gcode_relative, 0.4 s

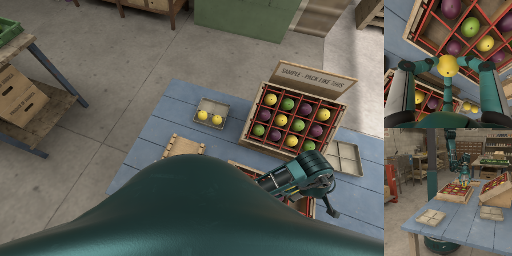R 195 -371 138, 1 1 -100, 25 97 1, 42, tips 0 -29 151, 25 15 151, -25 15 152. Base. Camera 94 -1 799, 47 -1 -88, -1 -100 0

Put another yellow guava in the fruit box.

G91 G1 X-34.4 Y-41.2 Z-20.9 A0.1 B0.2 C-6.4 S27.0
